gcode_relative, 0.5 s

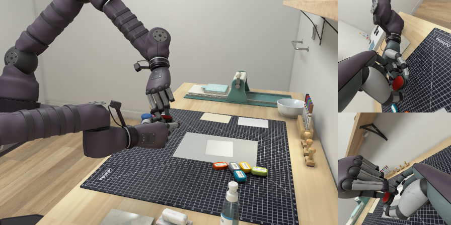R 659 105 170, -1 99 -13, 100 1 1, 26, tips 15 12 140, 15 70 140, 7 35 72, -9 33 63, -22 33 57. L 657 111 181, 34 0 -94, 0 100 0, 19, tips 15 -17 140, 14 -67 141, 6 -36 69, -9 -35 61, -23 -34 55. Camera 930 -747 527, -27 90 -35, 96 29 1

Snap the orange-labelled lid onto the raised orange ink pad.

T1 G91 G1 X0.0 Y0.0 Z0.0 A0.0 B0.0 C0.0 S11.0
T1 M100 (middle) 0.0 1.0 -3.9
T1 M100 (ring) 0.0 1.1 -2.9
T1 M100 (little) -1.0 1.7 -3.3
T2 G91 G1 X0.2 Y-0.3 Z10.1 A0.0 B0.0 C0.0 S25.3
T2 M100 (thumb) -0.1 1.8 0.0
T2 M100 (index) 0.5 -1.8 -0.1
T2 M100 (middle) 0.0 0.4 9.6
T2 M100 (ring) 0.1 2.9 9.1
T2 M100 (little) 0.3 2.3 7.3
